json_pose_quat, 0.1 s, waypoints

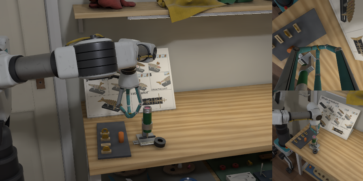R 518 32 72, 2 17 -99, 87 49 10, 0, tips 0 -5 199, 5 4 199, -4 3 199. Camera 388 -1119 639, 13 92 -37, 99 -14 -1
{"arm": {"position": [0.518, 0.032, 0.072], "rotation": [0.034, -0.501, -0.861, -0.077], "gripper": 0.000, "thumb": [0.000, -0.005, 0.199], "index": [0.005, 0.004, 0.199], "middle": [-0.004, 0.003, 0.199]}}

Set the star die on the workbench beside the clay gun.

{"arm": {"position": [0.567, 0.048, 0.022], "rotation": [0.057, -0.501, -0.858, -0.099], "gripper": 0.003, "thumb": [0.000, 0.004, 0.195], "index": [-0.006, -0.004, 0.194], "middle": [0.009, -0.005, 0.193]}}
